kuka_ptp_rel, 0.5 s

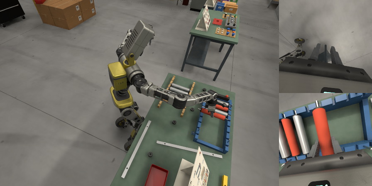R joints 102 60 -115 65 -97 67 57, 545 -537 135, 24 -28 -93, -75 -66 0, 37. L joints 105 55 -122 39 -69 84 66, 496 571 157, 1 0 -100, 100 -7 1, 34. Torso joints 418. Base. Camera -294 -943 1155, 28 61 -74, 92 -39 2

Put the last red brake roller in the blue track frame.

R: PTP_REL {A1 -8.63, A2 -7.23, A3 2.66, A4 -19.19, A5 6.50, A6 -5.19, A7 -11.53}
R: GRIP(0.0)
